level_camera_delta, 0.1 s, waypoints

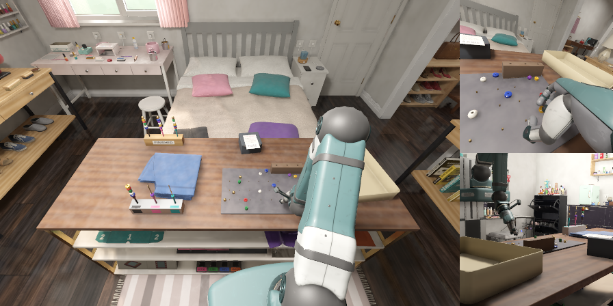R 255 813 511, -29 91 30, 72 0 70, 15, tips 17 26 107, 17 69 108, 6 43 74. Base. Head -8 47. Camera 1680, 0 72 70, 100 0 0

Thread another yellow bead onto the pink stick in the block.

R534511500501508500499t500499500i500501500m500501500 B500500500 E501501
